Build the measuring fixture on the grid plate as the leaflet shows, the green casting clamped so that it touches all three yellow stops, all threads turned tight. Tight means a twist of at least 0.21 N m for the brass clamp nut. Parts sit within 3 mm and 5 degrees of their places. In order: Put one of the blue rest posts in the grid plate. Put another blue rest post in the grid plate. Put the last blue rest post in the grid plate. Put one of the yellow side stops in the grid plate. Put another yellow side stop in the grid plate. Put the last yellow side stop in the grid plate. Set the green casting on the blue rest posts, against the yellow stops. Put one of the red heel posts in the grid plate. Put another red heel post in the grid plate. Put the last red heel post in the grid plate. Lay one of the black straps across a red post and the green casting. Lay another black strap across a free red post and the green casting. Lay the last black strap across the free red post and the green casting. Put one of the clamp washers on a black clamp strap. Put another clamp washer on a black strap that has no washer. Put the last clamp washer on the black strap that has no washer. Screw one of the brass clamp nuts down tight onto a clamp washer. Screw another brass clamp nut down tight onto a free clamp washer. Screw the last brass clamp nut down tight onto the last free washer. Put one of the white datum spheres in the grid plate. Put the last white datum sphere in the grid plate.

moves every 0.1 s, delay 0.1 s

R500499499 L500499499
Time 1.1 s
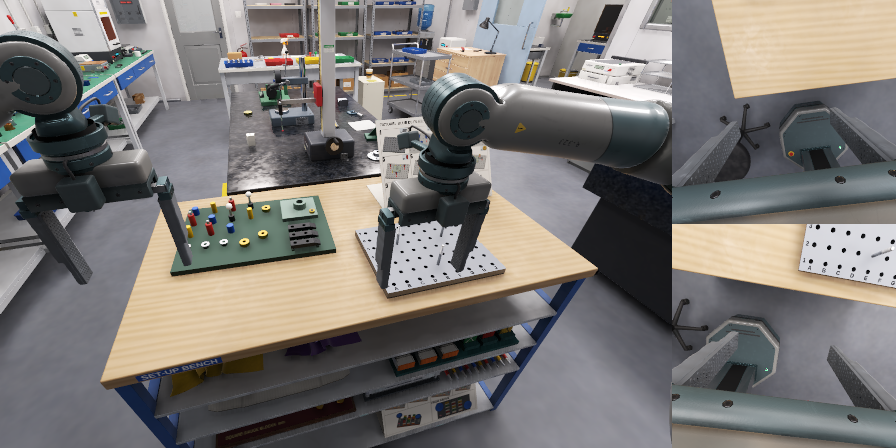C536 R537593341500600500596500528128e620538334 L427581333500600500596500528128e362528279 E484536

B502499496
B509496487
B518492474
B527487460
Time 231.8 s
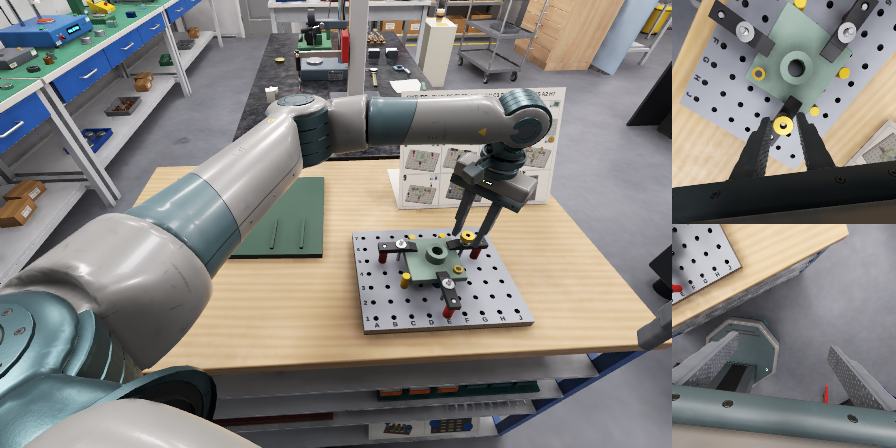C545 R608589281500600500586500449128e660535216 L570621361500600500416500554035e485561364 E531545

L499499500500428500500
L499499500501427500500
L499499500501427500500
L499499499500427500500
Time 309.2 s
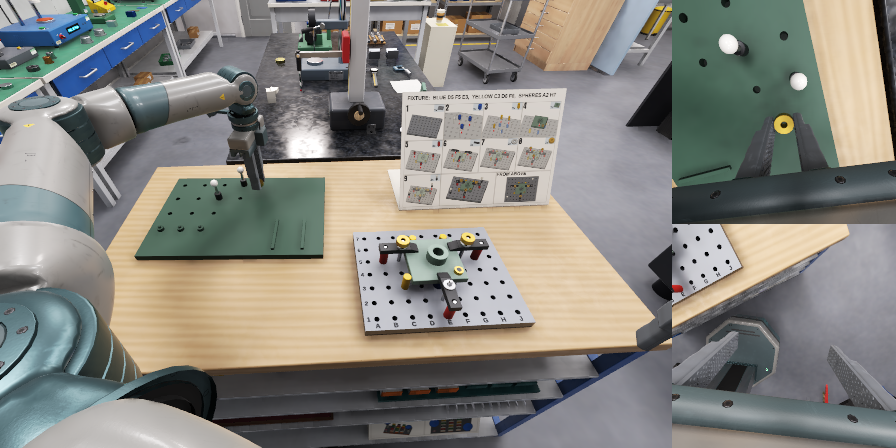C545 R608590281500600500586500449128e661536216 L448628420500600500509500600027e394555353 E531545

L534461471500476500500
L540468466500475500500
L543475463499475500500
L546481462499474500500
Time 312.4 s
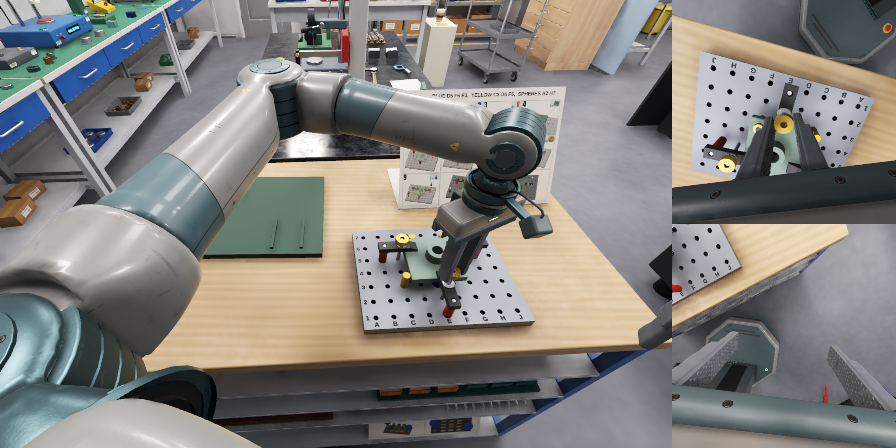C545 R608589281500600500586500449128e660535216 L555616334500600500411500454027e477549367 E531545

hold
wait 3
L497500501
hold
hold
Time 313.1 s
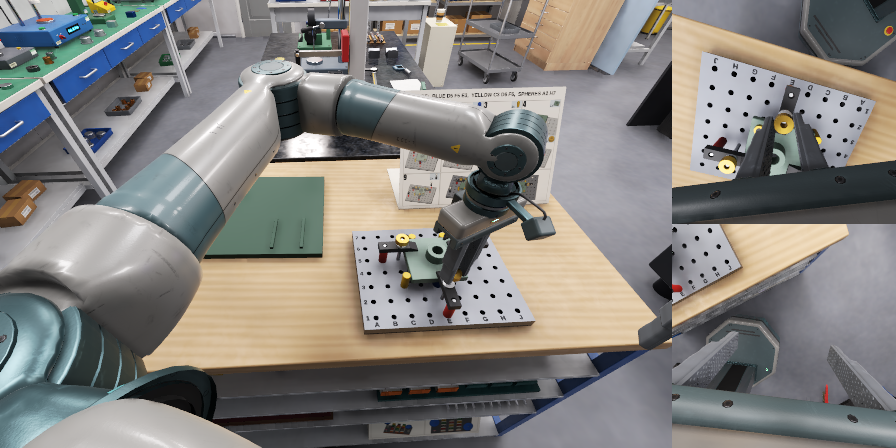C545 R608589281500600500586500449128e660535216 L555616334500600500411500454027e477549367 E531545

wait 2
L499499499
L499500498
L498502498
L498505498
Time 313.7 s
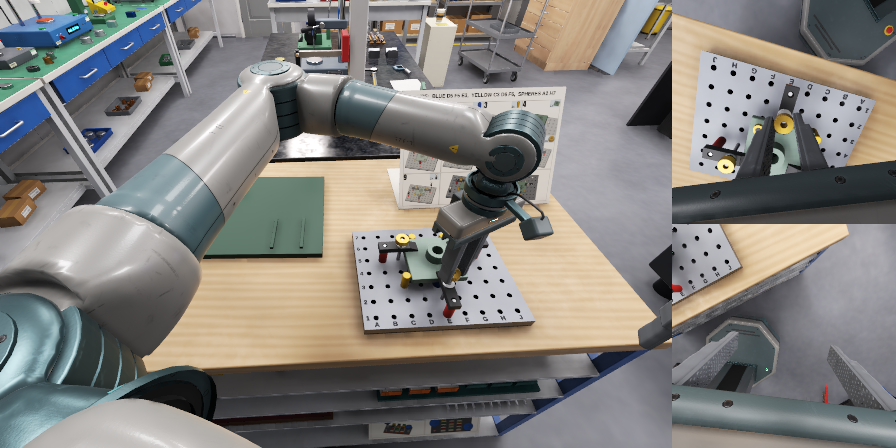C545 R608589281500600500586500449128e660535216 L555617334500600500411500454027e477549367 E531545

L498506499
L499507499
L499506499
hold
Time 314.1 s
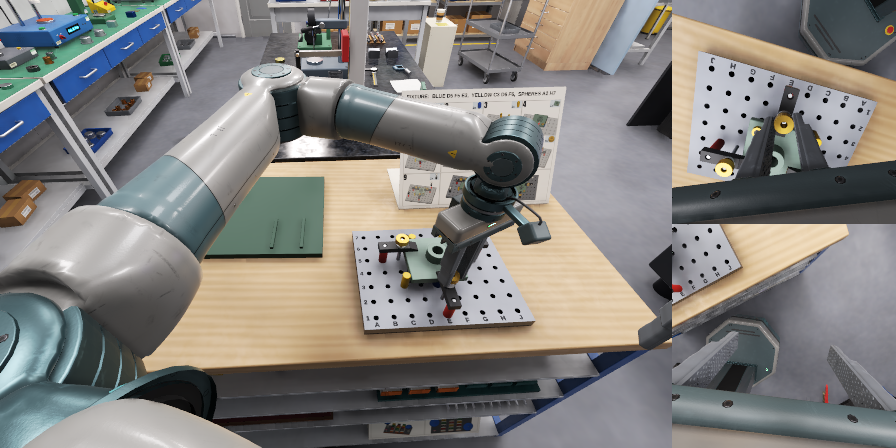C545 R608589281500600500586500449128e660535216 L555619333500600500411500454027e477551367 E531545

hold
L498500500
hold
hold
hold
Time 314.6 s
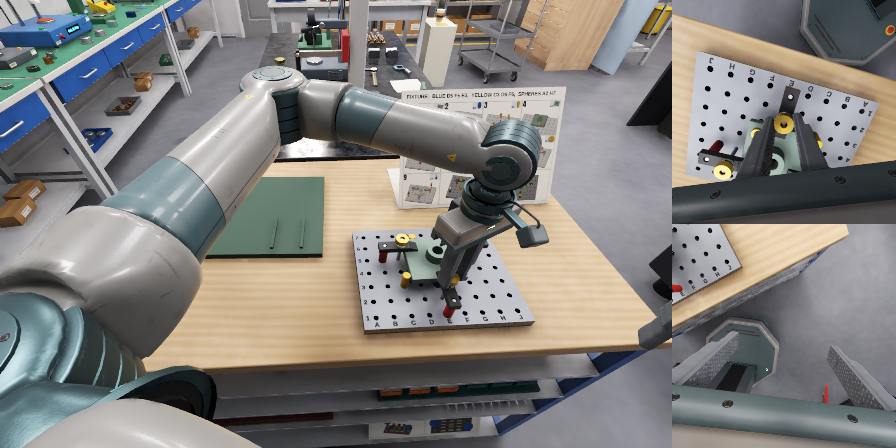C545 R608589281500600500586500449128e660535216 L554620333500600500411500454027e477551368 E531545

L498500500500522500500
L498500500500546500500e501498500
L498500500500564500500
L498500500500571500500
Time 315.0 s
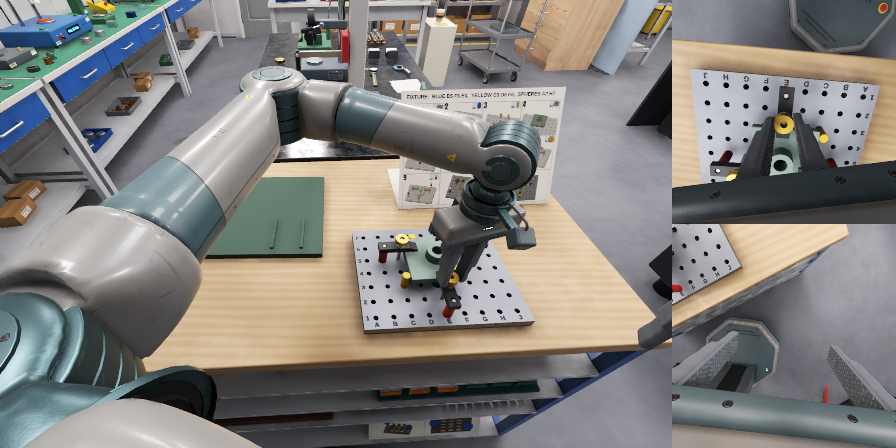C545 R608589281500600500586500449128e660536216 L554620334500600500401500490027e477551368 E531545

L498500500500574500500
L498500500500575500500
L498500500500576500500
L498500500500576500500
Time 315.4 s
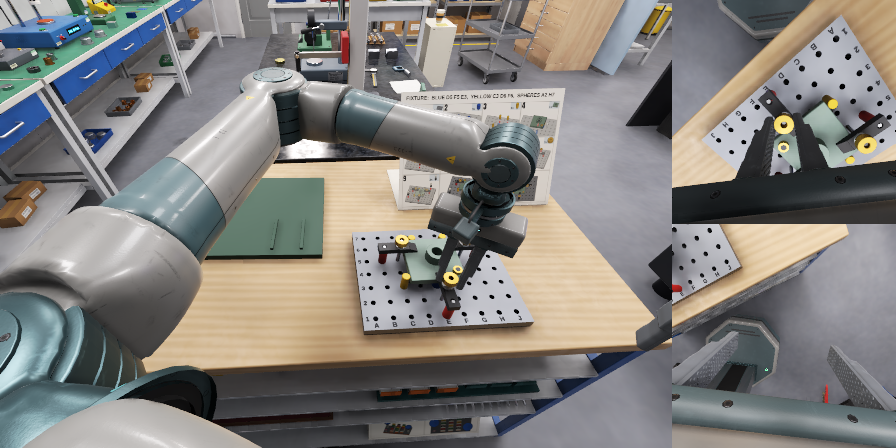C545 R608590281500600500586500449128e660536216 L554621334500600500424500565027e477552368 E531545

L498500500500575500500e501499500
L498500500500575500500
L498500500500575500500
L498500500500576500500
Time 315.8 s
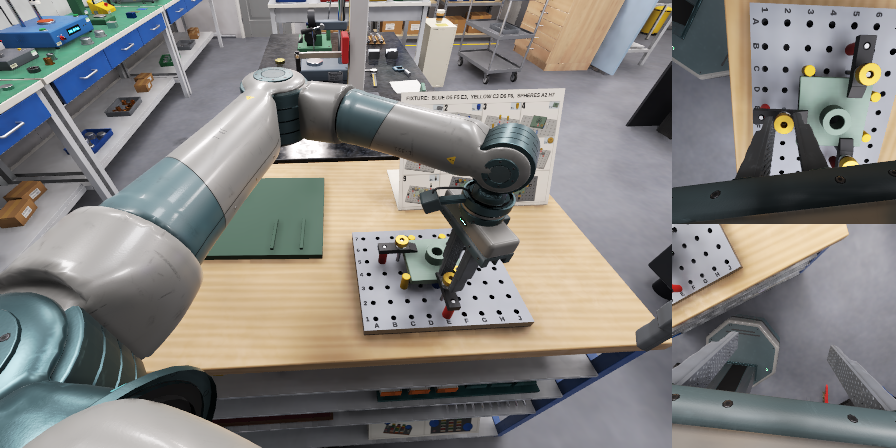C545 R608590281500600500586500449128e660536216 L555621334500600500496500600027e477552368 E531545

L498500500500576500500
L498500500500576500500
L498500500500575500500e501500500
L498500500500575500500
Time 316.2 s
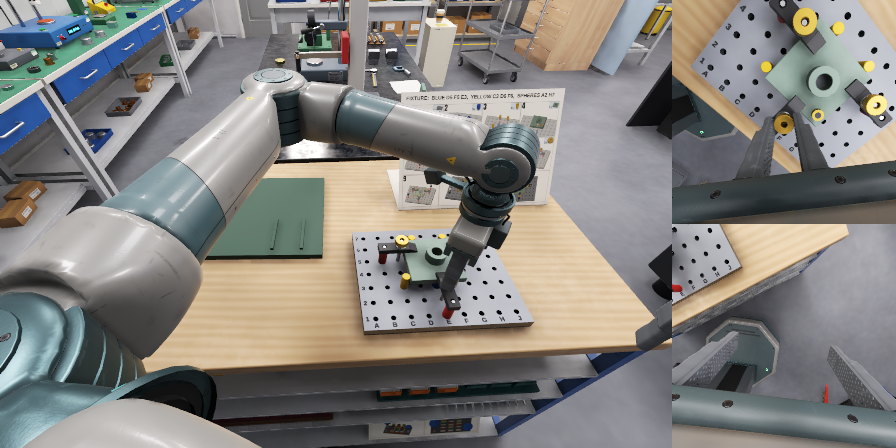C545 R608590281500600500586500449128e660536216 L555621333500600500571500570027e477552368 E531545

L498500500500575500500
L498500500500576500500
L498500500500576500500
L498500500500576500500e500500501
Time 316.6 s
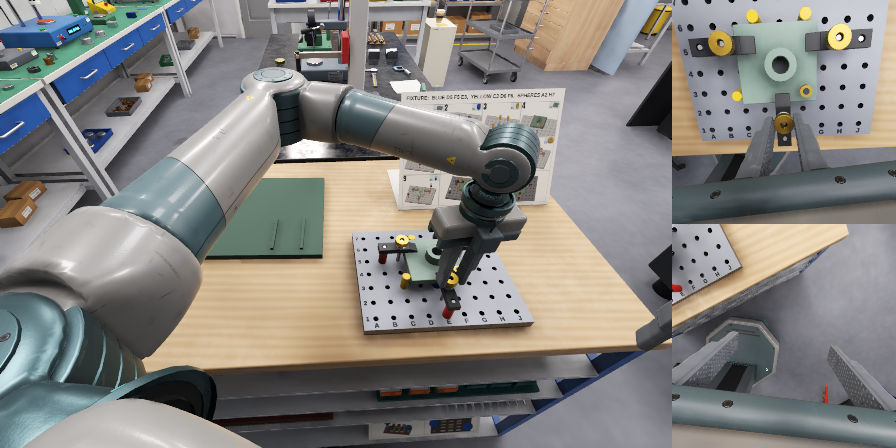C545 R608590281500600500586500449128e660536216 L555621333500600500600500495027e477552368 E531545

L498500500500575500500
L498500500500575500500
L498500500500575500500
L498500500500575500500
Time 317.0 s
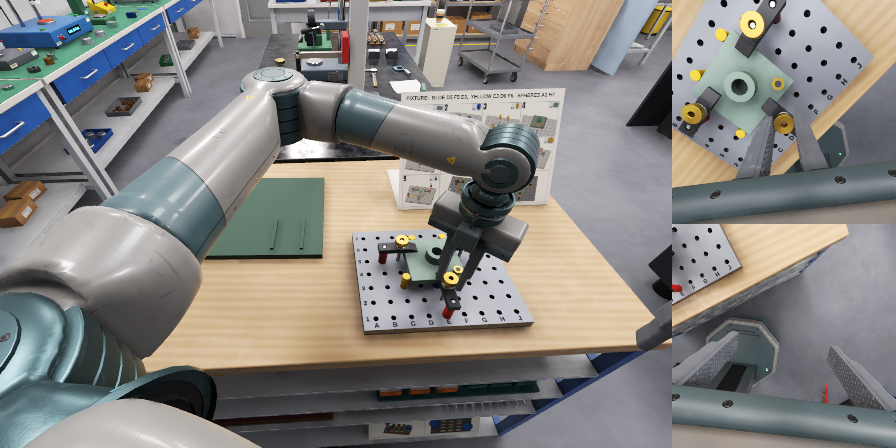C545 R608590281500600500586500449128e660536216 L554621333500600500564500423027e477552368 E531545

L498500500500575500500e501500500
L498500500500572500500
L498500500500553500500
hold
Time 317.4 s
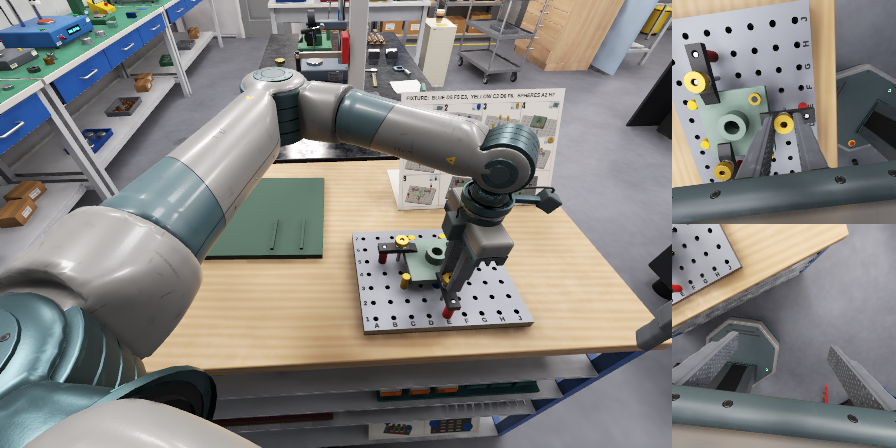C545 R608590281500600500586500449128e660536216 L554621333500600500492500400027e477552368 E531545

hold
hold
hold
hold
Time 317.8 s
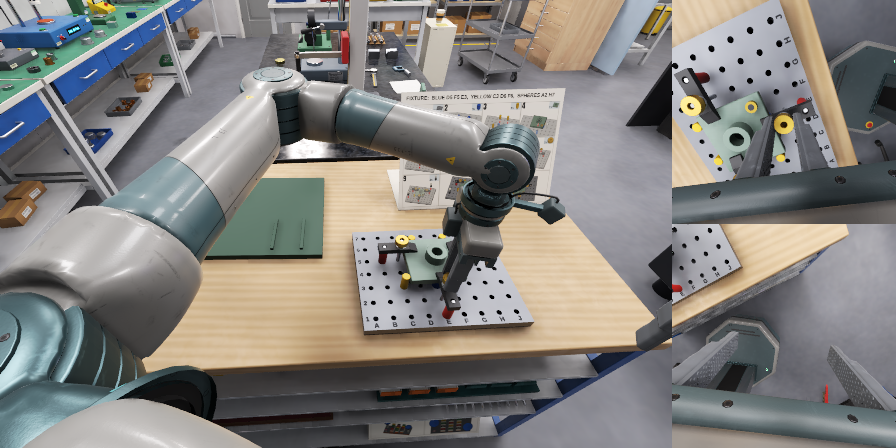C545 R608590281500600500586500449128e660536216 L554621333500600500481500402027e477552368 E531545

L498499500
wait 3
L498499500500500500510
L498499500500500500509
L499499499500498500500
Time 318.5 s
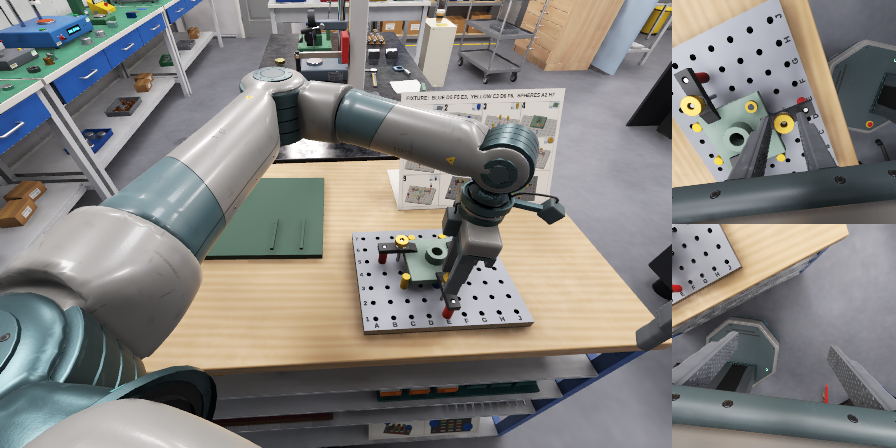C545 R608590281500600500586500449128e660536216 L554621334500600500481500402036e476552368 E531545

L500499499500482500500
L500500499500460500500
L499500500500442500500
L498500500500432500500
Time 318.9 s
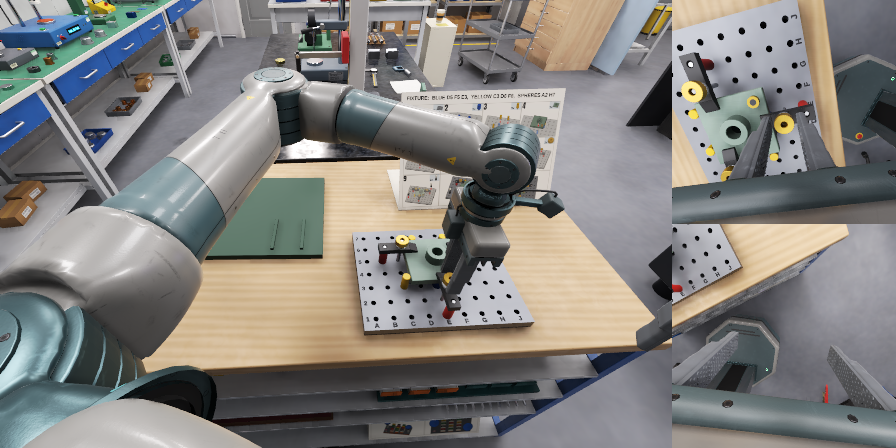C545 R608590281500600500586500449128e660536216 L554621333500600500514500401036e477552367 E531545

L498499500500429500500
L498499499500428500500
L499499499500427500500e501498500
L499499499500427500500
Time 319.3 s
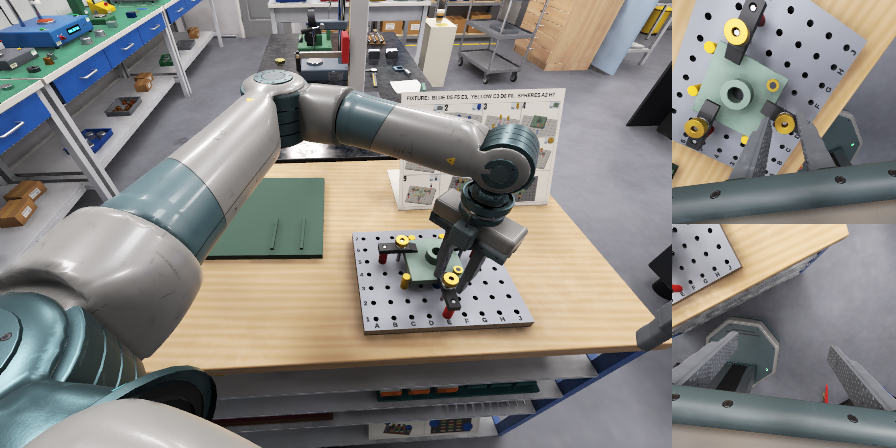C545 R608590281500600500586500449128e660536216 L554621333500600500580500440036e477552367 E531545

L499499500500427500500
L499499500500427500500
L499499500500427500500
L498499500500427500500
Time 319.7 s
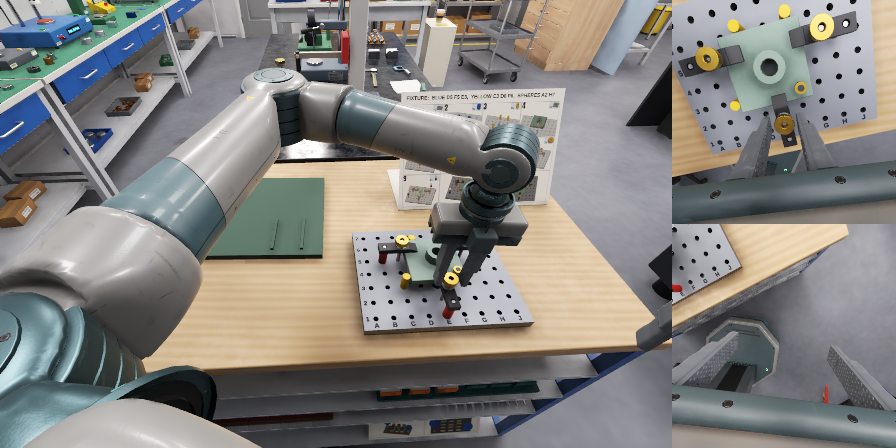C545 R608590281500600500586500449128e660536216 L554621334500600500599500516036e477552367 E531545

L498499499501427500500
L498499499501427500500
L499500499501427499500
L499500500500428499500e500500500
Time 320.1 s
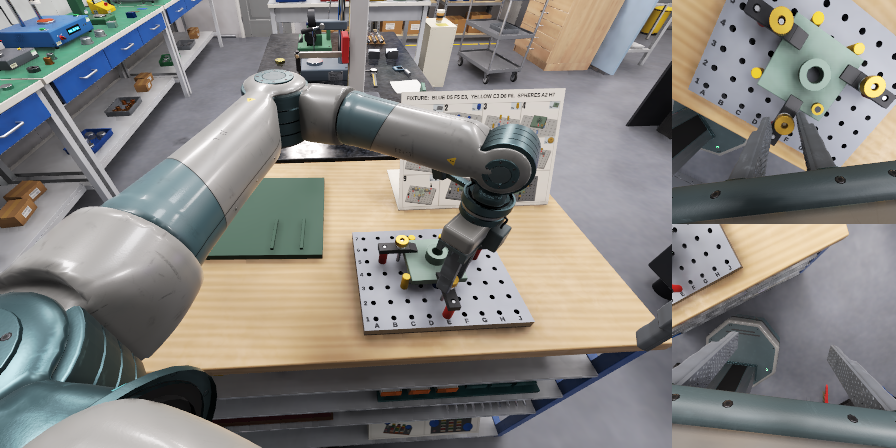C545 R608590281500600500586500449128e660536216 L554621333500600500557500582036e477553367 E531545

L499499500500427499500
L499499500500427500500
L499499500500427500500
L499499499500427500500
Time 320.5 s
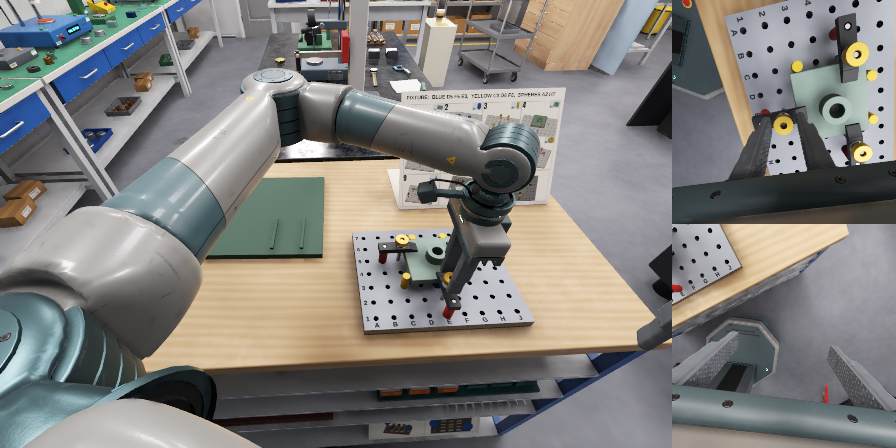C545 R608589281500600500586500449128e660536216 L555621334500600500480500598036e477552367 E531545

L498499499500427500500
L498499499500427500500
L498499500500427500500
L499499500500427500500
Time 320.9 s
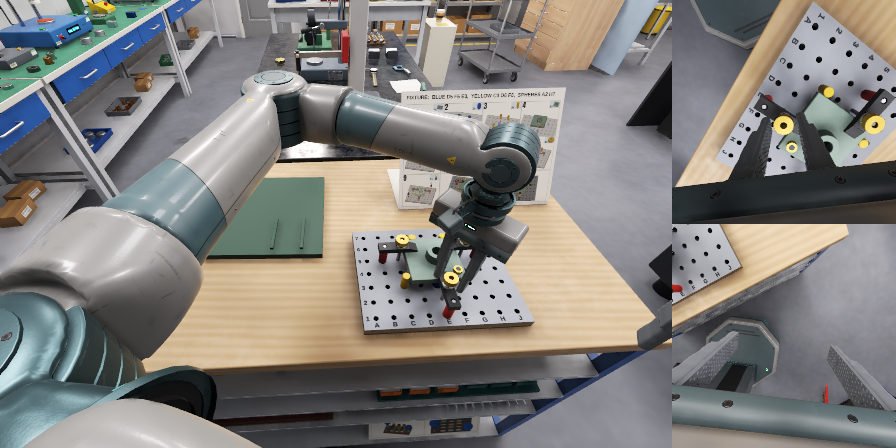C545 R608589281500600500586500449128e660536216 L554621333500600500416500554036e477553367 E531545

L499499500500427500500e500500500
L499499499501428500500
L499499499501428500500
L499500499500429500500
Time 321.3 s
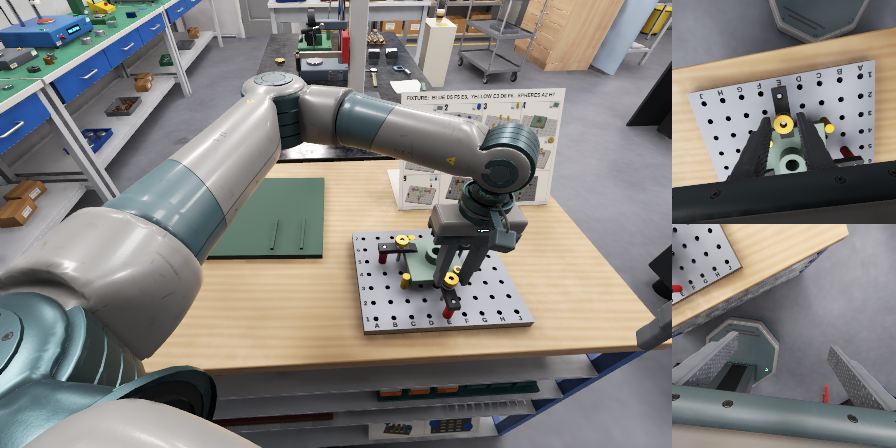C545 R608590281500600500586500449128e660536216 L554621333500600500403500477036e477553367 E531545

L498500500500445500500
L498500500500466500500
hold
L499499499
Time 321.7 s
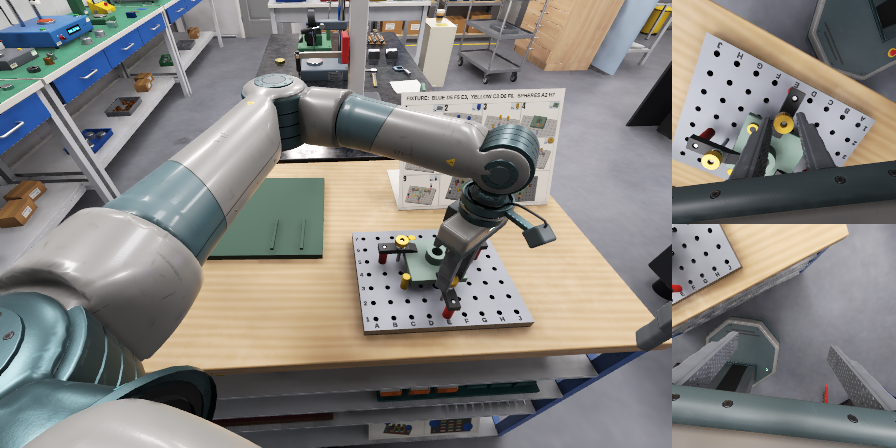C545 R608590281500600500586500449128e660536216 L554621334500600500424500435036e477554367 E531545

hold
hold
L499499500500500499464
hold
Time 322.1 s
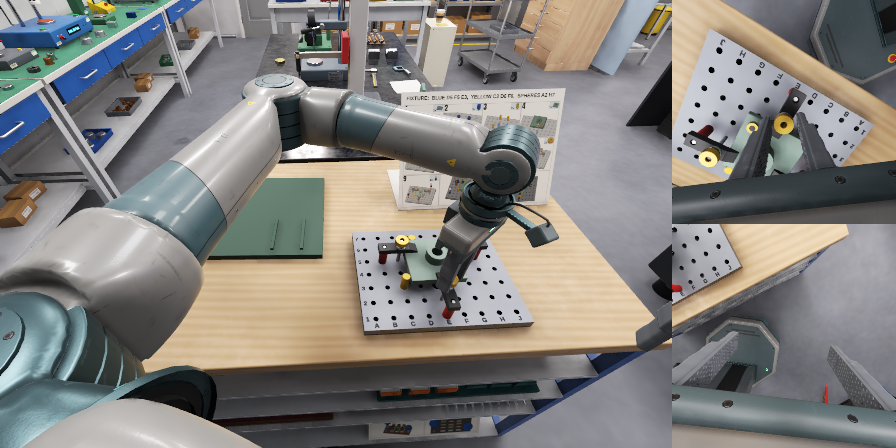C545 R608590281500600500586500449128e660536216 L555621333500600500425500434034e477554367 E531545

hold
hold
L498499500500502500500
L498499500500518500500
L498499500500540500500
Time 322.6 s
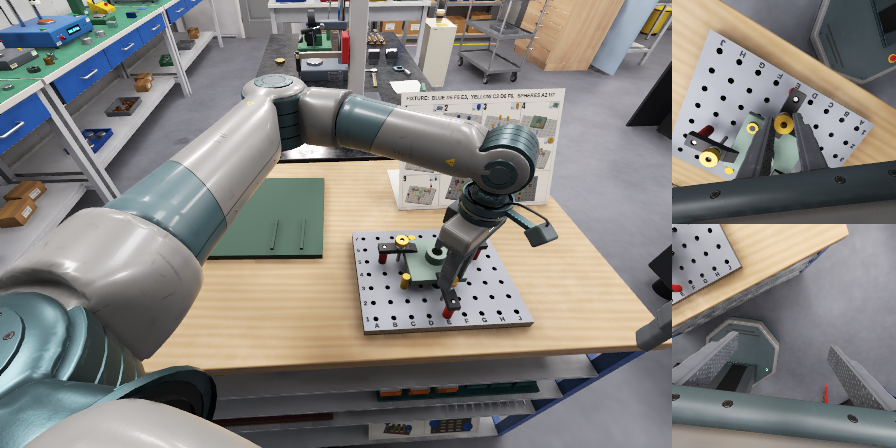C545 R608590281500600500586500449128e660536216 L554621334500600500422500437026e477554368 E531545

L498499500500558500500
L498499500500568500500e500498500
L498499499500571500500
L498499499500572500500
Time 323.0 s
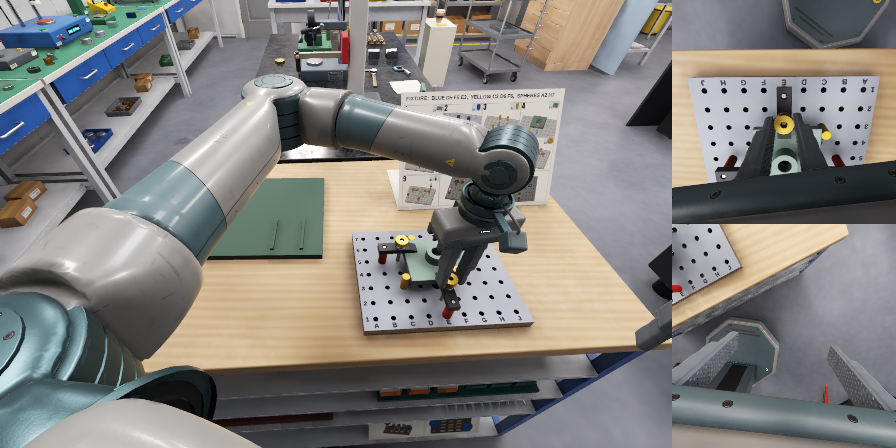C545 R608590281500600500586500449128e660536216 L554622334500600500400500500026e476554368 E531545

L498499499500573500500
L498499499500573500500
L498499500500573500500
L498499500500573500500
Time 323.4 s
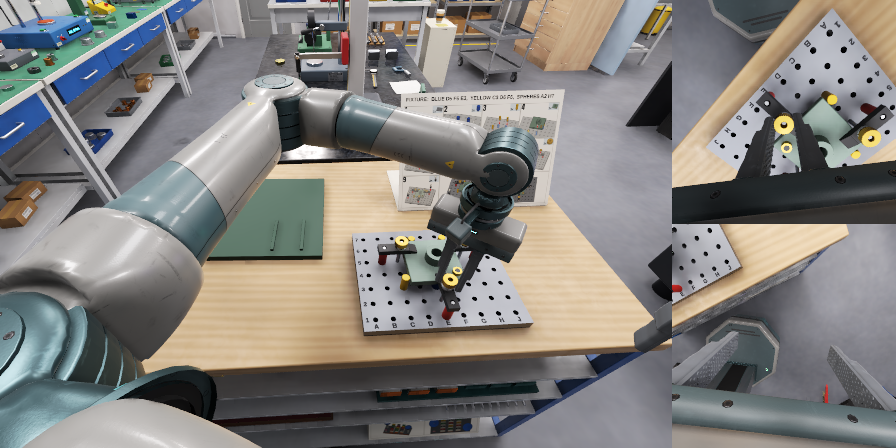C545 R608591281500600500586500449128e660536216 L555622333500600500430500572026e477554367 E531545

L498499500500573500500
L498499500500573500500e501497500
L498499500500573500500
L498499500500573500500
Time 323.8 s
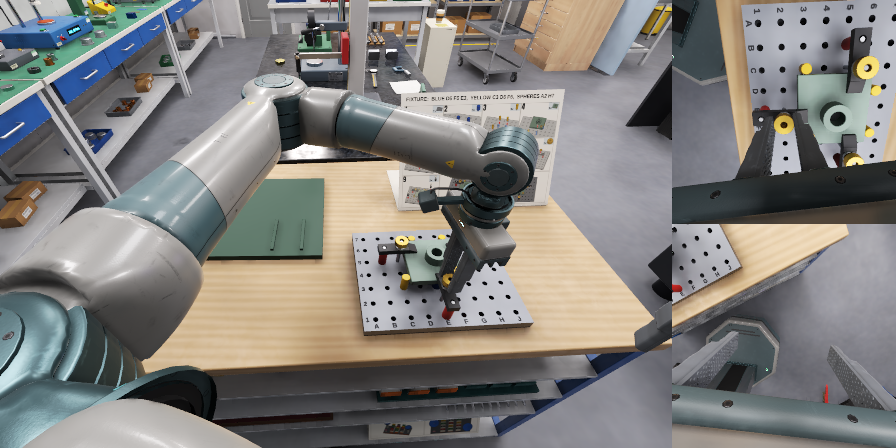C545 R608590281500600500586500449128e660536216 L555621333500600500503500600026e477553368 E531545

L498499500500573500500
L498499500500573500500
L498499500500573500500
L498499500500573500500e500498500
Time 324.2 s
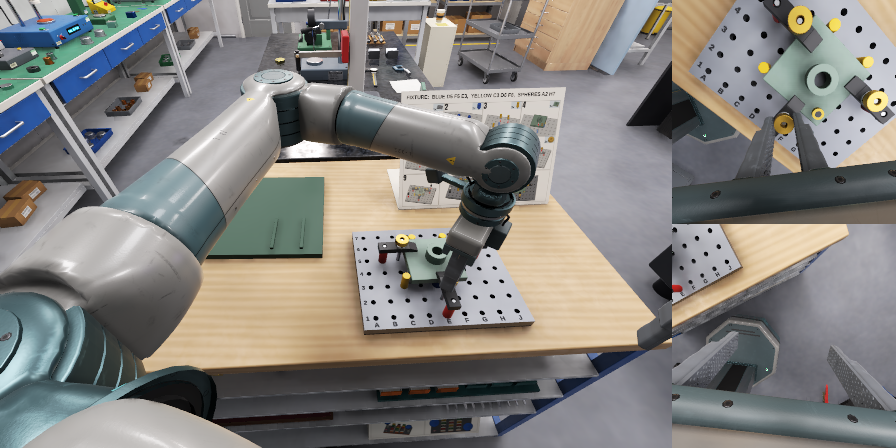C545 R608589281500600500586500449128e660536216 L555621333500600500574500567026e477553368 E531545

L498499500500573500500
L498499500500573500500
L498499500500573500500
L498499500500573500500
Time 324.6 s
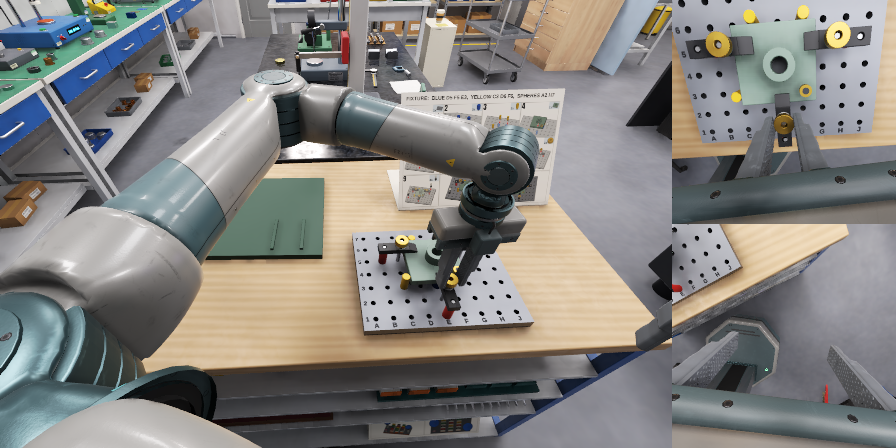C545 R608590281500600500586500449128e660536216 L555622333500600500600500493026e477553368 E531545

L498499500500573500500
L498499500500573500500
L498499500500573500500e501497500
L498499500500573500500
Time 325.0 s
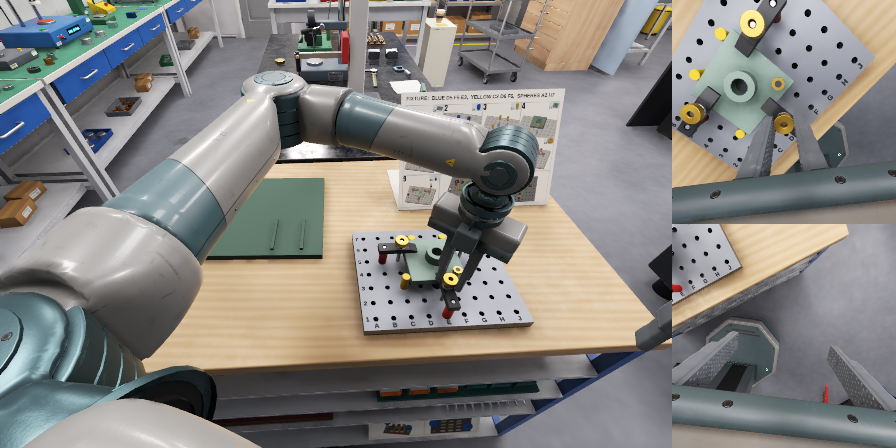C545 R608590281500600500586500449128e660536216 L554622333500600500565500424026e477553368 E531545

L498499500500573500500
L498499500500572500500
L499499500500555500500
L499499500500534500500
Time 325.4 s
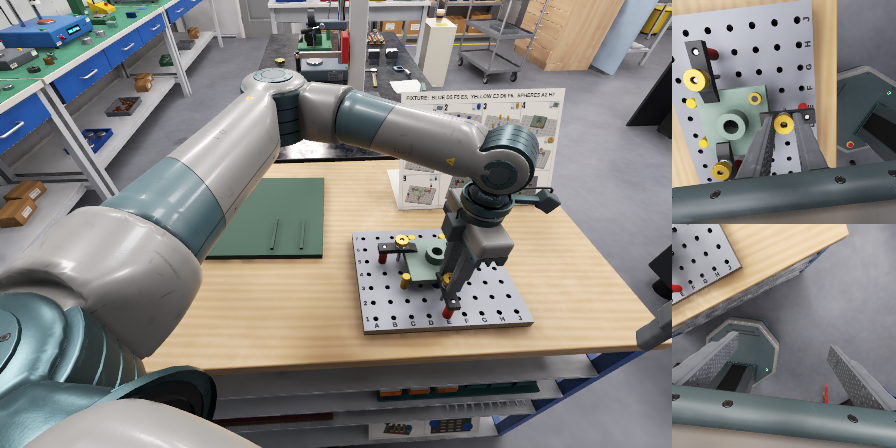C545 R608590281500600500586500449128e660536216 L554621333500600500494500400026e477552368 E531545

hold
hold
hold
hold
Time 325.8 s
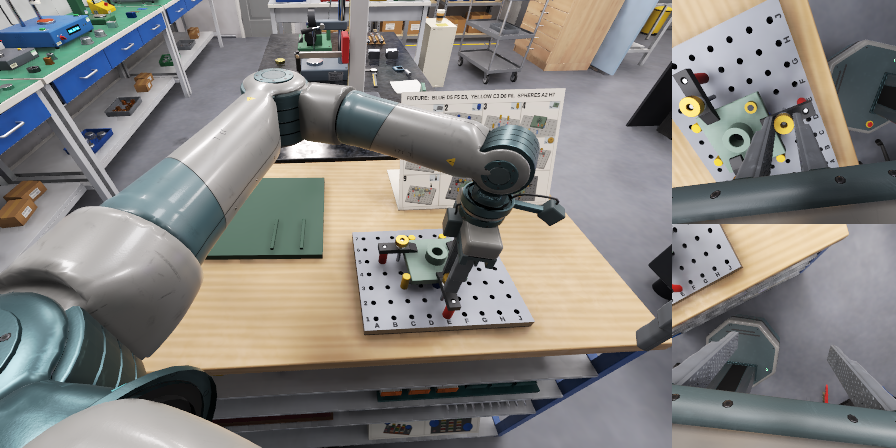C545 R608590281500600500586500449128e660536216 L555621333500600500481500402026e477552368 E531545

hold
L498499500500500500510
hold
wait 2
L499499499500498500500
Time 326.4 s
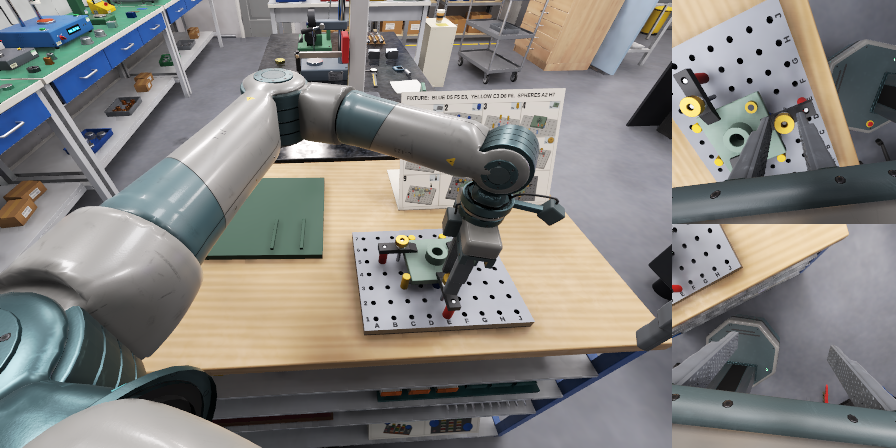C545 R608590281500600500586500449128e660536216 L554621334500600500481500402036e477552367 E531545

L499499499500482500500
L499499499500460500500
L499500500500442500500
L499500500500432500500e501499500
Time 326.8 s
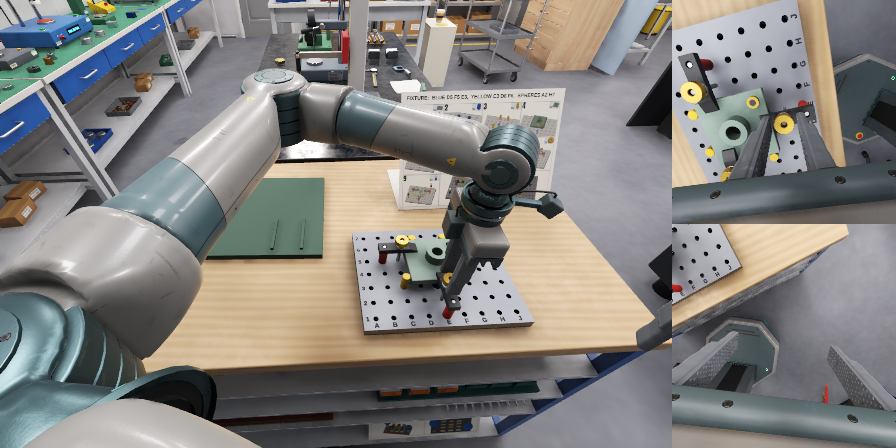C545 R608590281500600500586500449128e660536216 L554621333500600500514500401036e477552367 E531545

L498500500500429500500
L498499499500428500500
L498499499500427499500
L499499499500427499500
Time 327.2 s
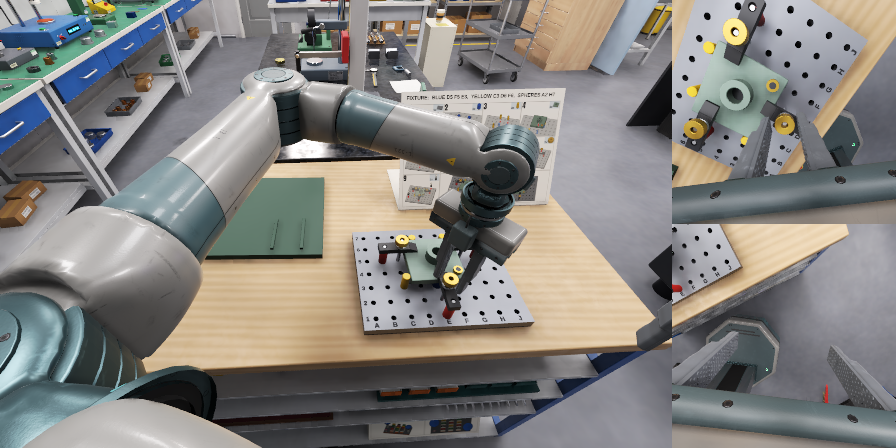C545 R608590281500600500586500449128e660536216 L554621333500600500580500440036e477552368 E531545

L499499500500427500500
L499499500500427500500
L499499500500427500500
L499499499500427500500
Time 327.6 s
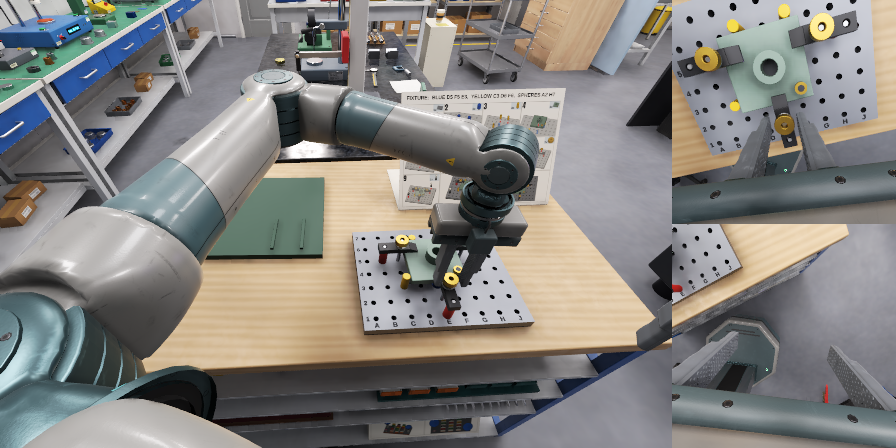C545 R608590281500600500586500449128e660536216 L554621334500600500599500516036e477553367 E531545

L498499499500427500500e500500500
L498499499500427500500
L498499500500427500500
L499500500500427500500
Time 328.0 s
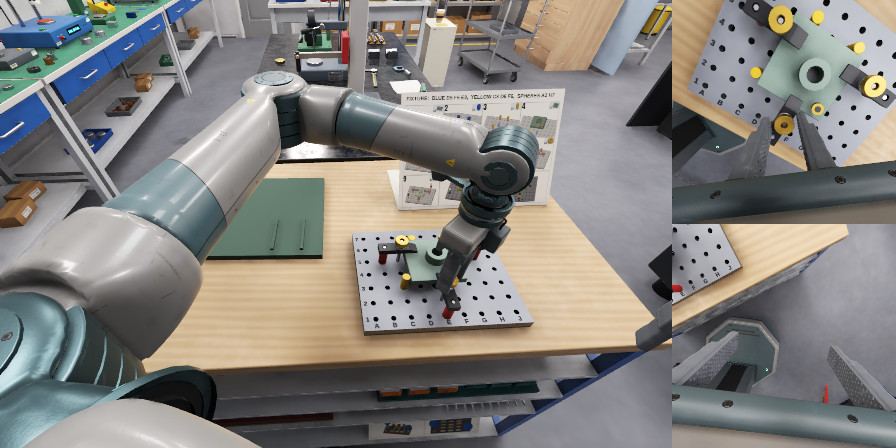C545 R608590281500600500586500449128e660536216 L554622333500600500557500582036e477553368 E531545

L499499500500427500500
L499499500500427500500e501499500
L499499499500427500500
L498499499501427500500
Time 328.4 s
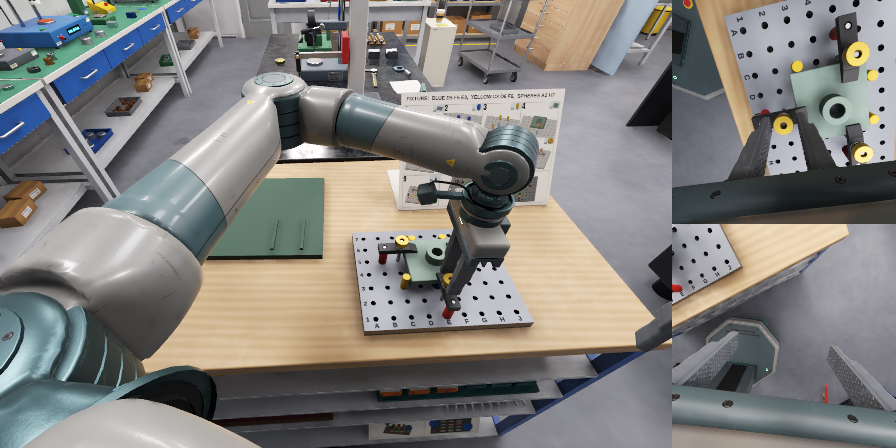C545 R608590281500600500586500449128e660536216 L555621333500600500481500598036e477553367 E531545

L498499499501427500500
L498499500500427500500
L499499500500427499500
L499499500500427500500
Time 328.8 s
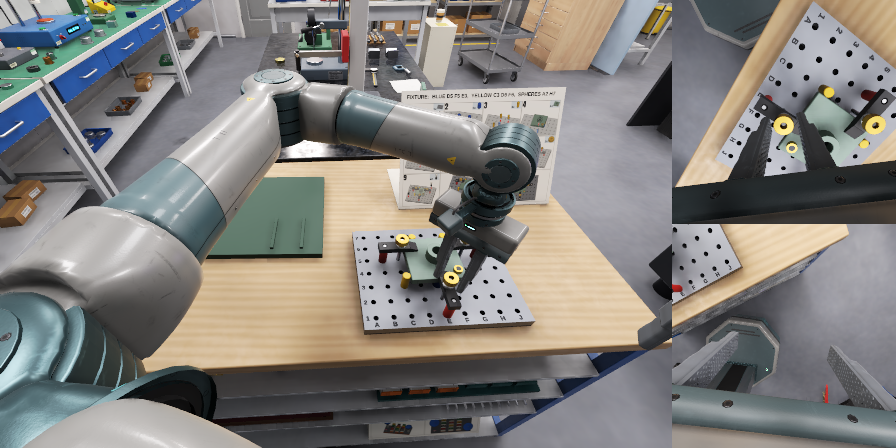C545 R608589281500600500586500449128e660535216 L554621334500600500416500554036e477553368 E531545

L499499499500428500500
L499499499500428500500
L499499499500427500500
L499499500500428500500
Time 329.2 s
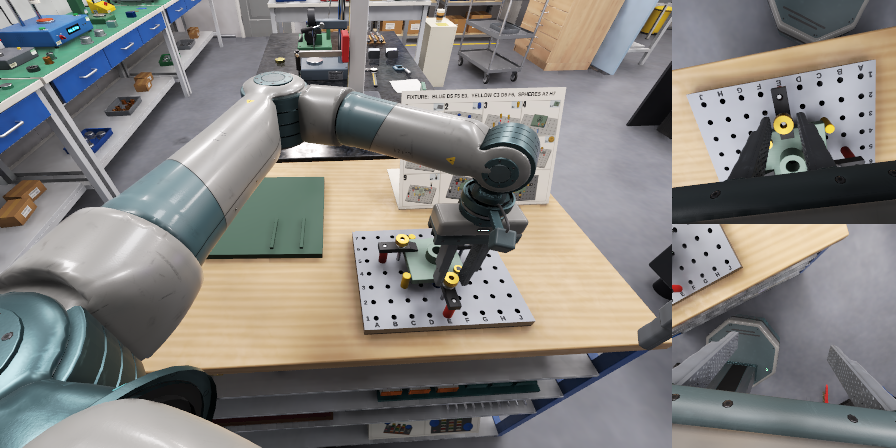C545 R608589281500600500586500449128e660535216 L554621333500600500403500478036e477553367 E531545

L498500500500445500500
L498500500500467500500
hold
L499499499
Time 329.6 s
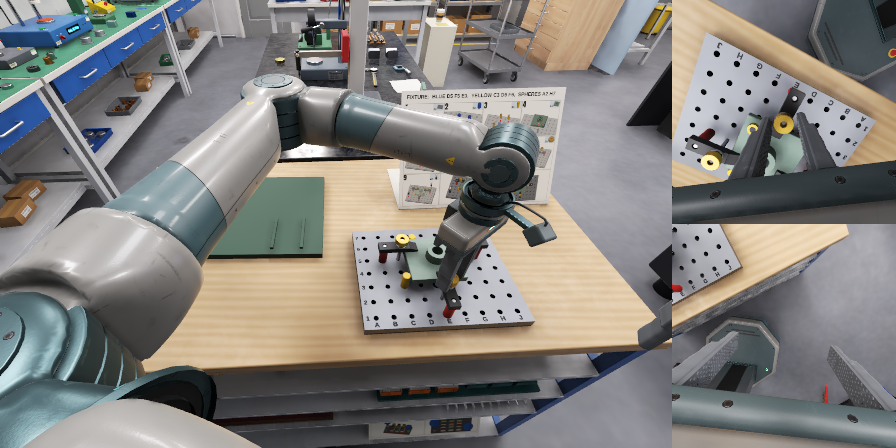C545 R608589281500600500586500449128e660535216 L554621334500600500424500435036e477554368 E531545

hold
hold
L499499500500500500463
hold
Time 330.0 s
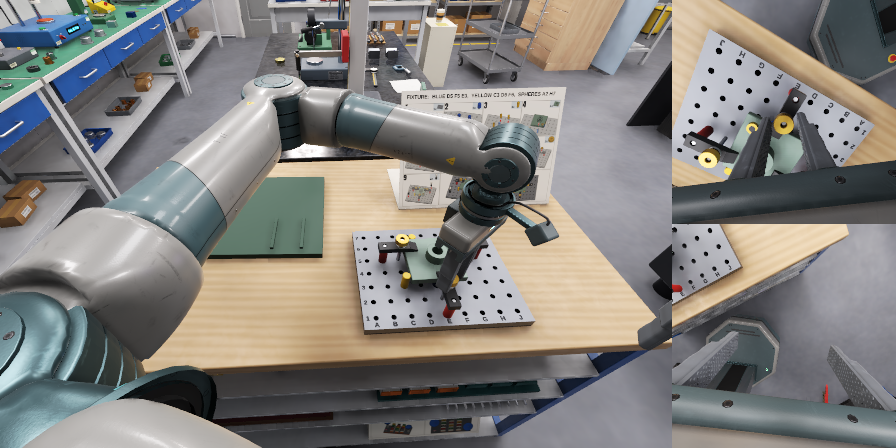C545 R608589281500600500586500449128e660535216 L554621333500600500425500434028e477554367 E531545

hold
hold
L498499500500501500500
L498499500500518500500e500496500
L498499500500540500500
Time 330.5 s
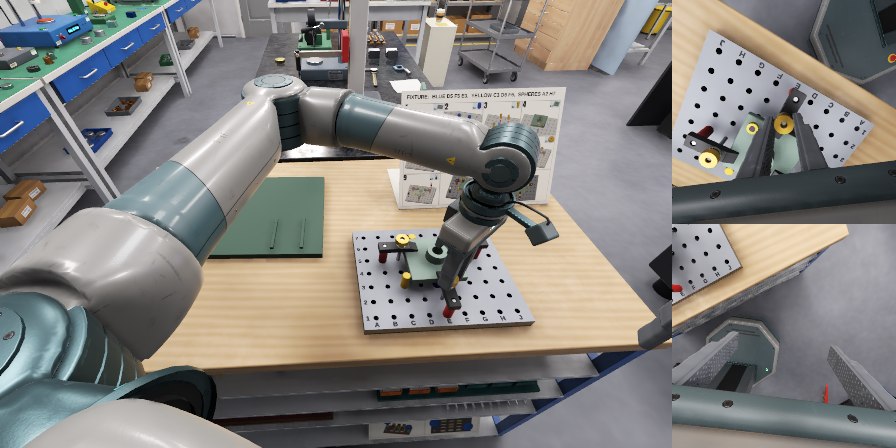C545 R608589281500600500586500449128e660535216 L554621334500600500422500437026e477554368 E531545

L498499500500558500500
L498499500500567500500
L498499499500571500500
L498499499500572500500
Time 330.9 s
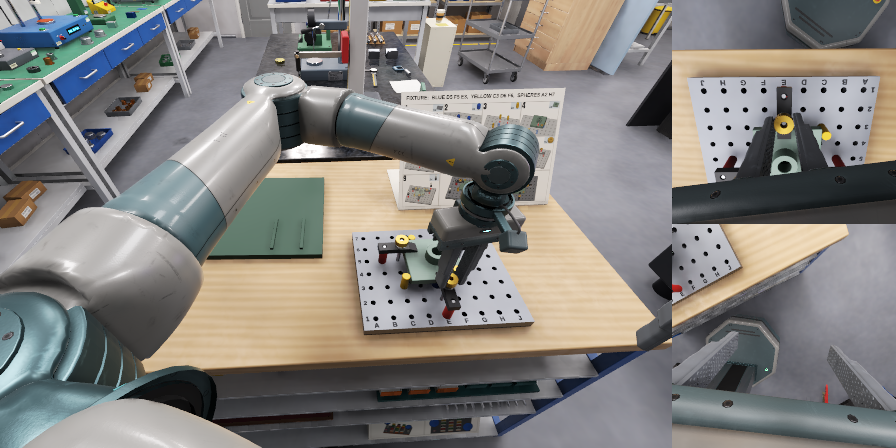C545 R608590281500600500586500449128e660536216 L554621334500600500400500500026e477554368 E531545

L498499499500573500500
L498499499500573500500e501497500
L498499499500573500500
L498499500500573500500
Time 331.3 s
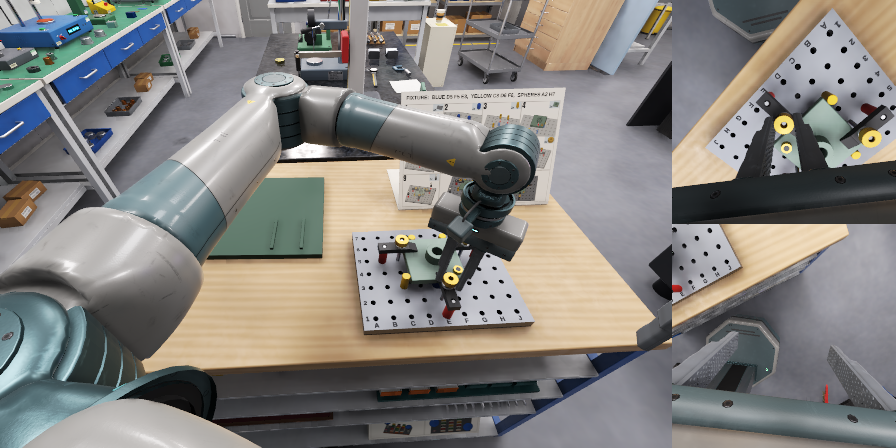C545 R608589281500600500586500449128e660535216 L555621333500600500430500572026e477553367 E531545

L498499500500573500500
L498499500500573500500
L498499500500573500500
L498499500500573500500e500497500
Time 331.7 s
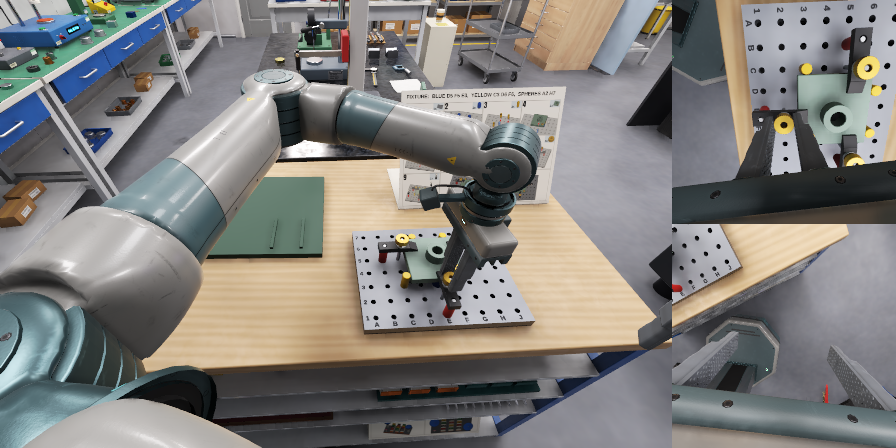C545 R608589281500600500586500449128e660535216 L555621333500600500503500600026e477552368 E531545

L498499500500573500500
L498500500500573500500
L498500500500573500500
L498500500500573500500
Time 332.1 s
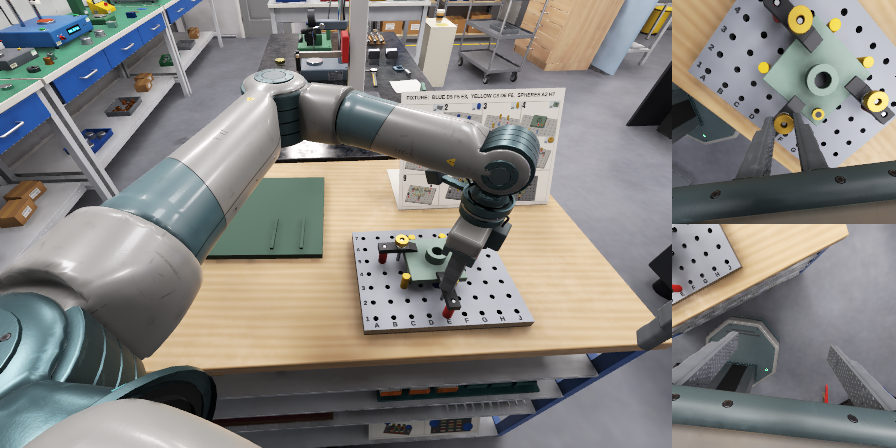C545 R608590281500600500586500449128e660536216 L555621333500600500574500567026e477552368 E531545

L498500500500573500500
L498500500500573500500
L498500500500573500500
L498500500500573500500e500499500
